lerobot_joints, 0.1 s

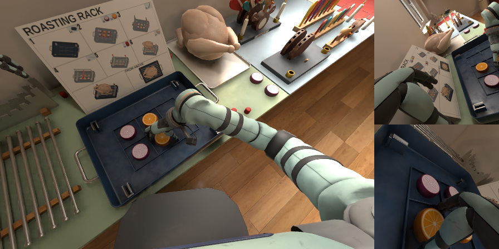R joints 48 24 -47 113 80 -91 17, 384 45 23, 0 0 -100, 11 99 0, 78, tips 13 -7 104, 18 82 107, 3 86 105. L joints 14 83 23 109 138 -91 14, 438 364 255, -4 -19 -98, -77 64 -9, 80, tips 13 7 104, 18 -86 105, 3 -85 105. Torso joints 177. Base. Head -6 50. Camera 175 -8 513, 46 -7 -89, -11 -99 2
{"right_j1.pos": 48.3, "right_j2.pos": 23.9, "right_j3.pos": -47.1, "right_j4.pos": 113.3, "right_j5.pos": 79.9, "right_j6.pos": -91.1, "right_j7.pos": 16.9, "right_grip.pos": 97, "right_thumb_x.pos": 12.5, "right_thumb_y.pos": -6.8, "right_thumb_z.pos": 104.4, "right_index_x.pos": 17.6, "right_index_y.pos": 81.6, "right_index_z.pos": 106.5, "right_middle_x.pos": 3.0, "right_middle_y.pos": 85.7, "right_middle_z.pos": 105.4, "left_j1.pos": 13.8, "left_j2.pos": 83.1, "left_j3.pos": 23.0, "left_j4.pos": 109.2, "left_j5.pos": 138.0, "left_j6.pos": -91.3, "left_j7.pos": 14.3, "left_grip.pos": 99, "left_thumb_x.pos": 12.7, "left_thumb_y.pos": 7.3, "left_thumb_z.pos": 104.2, "left_index_x.pos": 18.0, "left_index_y.pos": -85.8, "left_index_z.pos": 105.0, "left_middle_x.pos": 3.0, "left_middle_y.pos": -85.1, "left_middle_z.pos": 105.4, "t1.pos": 177.0, "forward.pos": 0.0, "left.pos": 0.0, "turn_left.pos": 0.0, "pan.pos": -6.4, "tilt.pos": 50.3}

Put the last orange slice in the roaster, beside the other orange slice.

{"right_j1.pos": 48.7, "right_j2.pos": 23.9, "right_j3.pos": -47.0, "right_j4.pos": 113.5, "right_j5.pos": 80.2, "right_j6.pos": -91.3, "right_j7.pos": 17.2, "right_grip.pos": 100, "right_thumb_x.pos": 12.6, "right_thumb_y.pos": -6.8, "right_thumb_z.pos": 104.6, "right_index_x.pos": 17.6, "right_index_y.pos": 88.7, "right_index_z.pos": 104.5, "right_middle_x.pos": 3.0, "right_middle_y.pos": 86.0, "right_middle_z.pos": 105.4, "left_j1.pos": 13.8, "left_j2.pos": 83.1, "left_j3.pos": 23.0, "left_j4.pos": 109.2, "left_j5.pos": 138.0, "left_j6.pos": -91.3, "left_j7.pos": 14.3, "left_grip.pos": 99, "left_thumb_x.pos": 12.7, "left_thumb_y.pos": 7.4, "left_thumb_z.pos": 104.7, "left_index_x.pos": 18.0, "left_index_y.pos": -85.8, "left_index_z.pos": 105.0, "left_middle_x.pos": 3.1, "left_middle_y.pos": -85.3, "left_middle_z.pos": 105.4, "t1.pos": 177.0, "forward.pos": 0.0, "left.pos": 0.1, "turn_left.pos": 0.0, "pan.pos": -6.4, "tilt.pos": 50.3}
